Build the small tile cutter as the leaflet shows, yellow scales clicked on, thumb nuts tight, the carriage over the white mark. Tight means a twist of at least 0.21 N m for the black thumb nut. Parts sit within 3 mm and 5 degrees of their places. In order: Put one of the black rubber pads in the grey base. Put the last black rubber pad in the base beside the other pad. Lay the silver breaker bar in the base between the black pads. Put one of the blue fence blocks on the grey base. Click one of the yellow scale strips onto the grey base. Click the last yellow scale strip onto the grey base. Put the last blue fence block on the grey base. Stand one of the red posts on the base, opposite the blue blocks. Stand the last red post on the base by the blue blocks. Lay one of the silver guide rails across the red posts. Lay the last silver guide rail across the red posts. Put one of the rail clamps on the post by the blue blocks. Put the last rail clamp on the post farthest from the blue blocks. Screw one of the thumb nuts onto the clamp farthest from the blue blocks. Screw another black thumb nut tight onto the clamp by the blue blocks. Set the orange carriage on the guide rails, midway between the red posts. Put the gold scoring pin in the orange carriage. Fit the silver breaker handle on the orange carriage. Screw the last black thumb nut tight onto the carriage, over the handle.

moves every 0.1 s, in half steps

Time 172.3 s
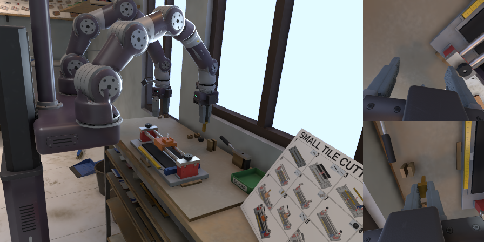C518 R527585522504600502413504451015e487490481 L479592557499600499455499411082e439480538

R401470448
R401478448 L510502499501494498500
R402482446495500504500 L533508498502486497500
R402488446 L559514497500478496500
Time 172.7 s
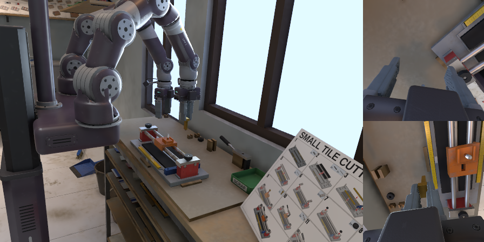C518 R506581511502600501413502451015e475477474 L483593557501600500461500408082e441481538

R405494448 L582520494499472493500
R416502454498498503500 L596522493500466491500
R428508461 L602524494500464488500
R447512472 L603526492500464488500
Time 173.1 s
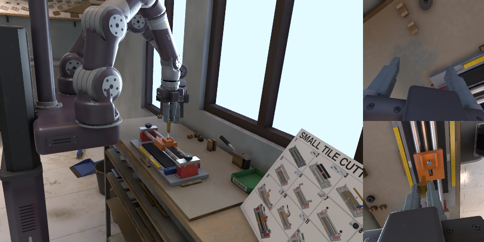C518 R490582502501600500413501450015e465471468 L503598556506600501484501401082e452490538

R469512485 L603526492500464488500
R486510492 L595522494497466489500
L584520495497470489500
R497500498 L562514496498478492500
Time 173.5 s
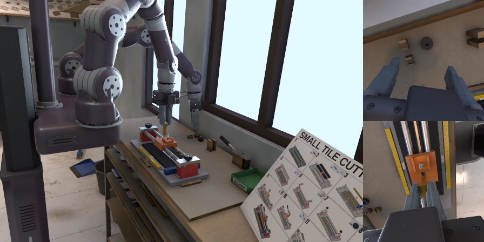C518 R488584501501600500413500450015e464471467 L522603555511599501508500400082e462503538

L539508497498486495500
L522502498500492496500
L508500498
hold
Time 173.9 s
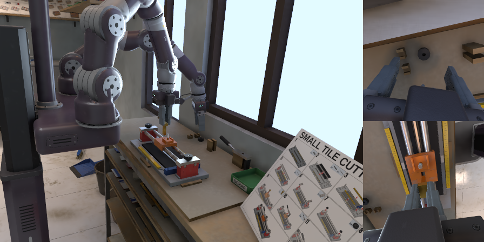C518 R488584501501600500413500450015e464471467 L527604555513599502513500401082e464507538

hold
hold
R499510502501502498500 L504518500500498500469
R499520502502502497500 L511538501500496500500
R498522499 L511552501500496500500
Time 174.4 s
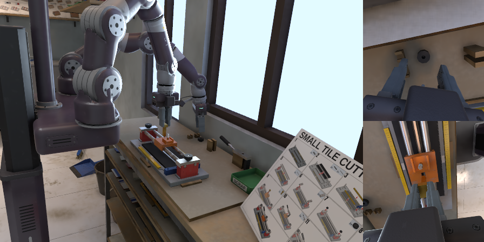C518 R488586501502600500413502451015e465472469 L528608555512599502514500401051e466511538

R498518499 L506554501499496497500
R498526499 L500548500
R498536499 L498538499
R498542499 L498522499
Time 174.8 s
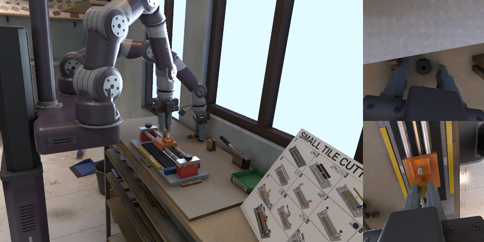C518 R488593501502600500413502451015e467476472 L529618555513599502516500401051e468519539

R498542499 L498512499
R497530498
R498516499
R498506499
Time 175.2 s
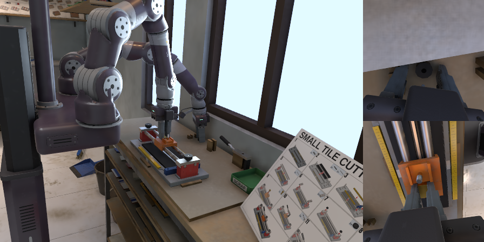C518 R488599501502600500413502451015e469480476 L529620555513599502516500401051e468520539

hold
hold
hold
R498502499500500500517
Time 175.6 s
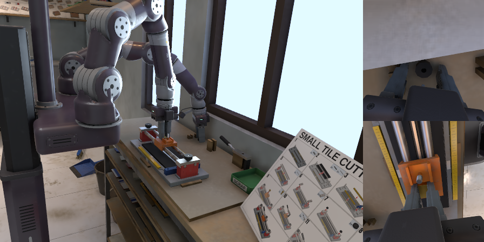C518 R488599501502600501413502451015e469480476 L529620555514599502516500401051e468520539

hold
hold
hold
R499486497
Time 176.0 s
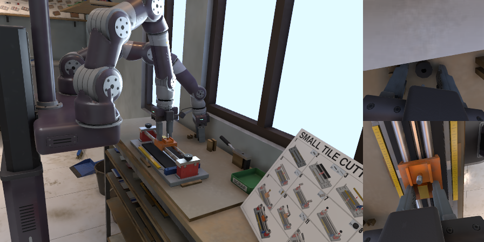C518 R488600501502600501413502451032e470480476 L529620555513599502516500401051e468520539

R499462497
R513446498
R536444497
R565454495
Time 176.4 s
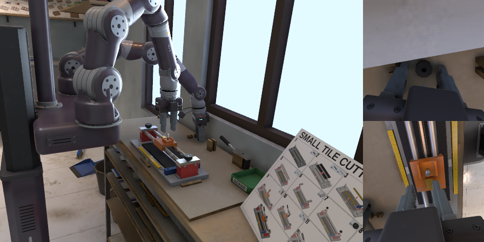C518 R493589501502600501413502451032e468475471 L528620555514599502516500401051e468520539

R589466493
R605478493
R610490493
R611498492
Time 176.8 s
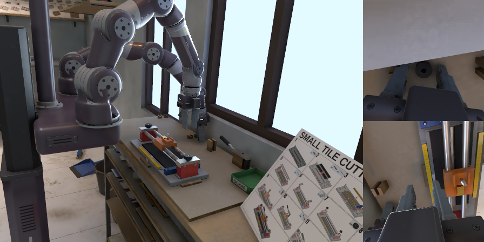C518 R515586500501600501413501451032e477477469 L529620555514599502516500401051e468520539

R611502492
R611504492502500497500
R611508492
R611512492
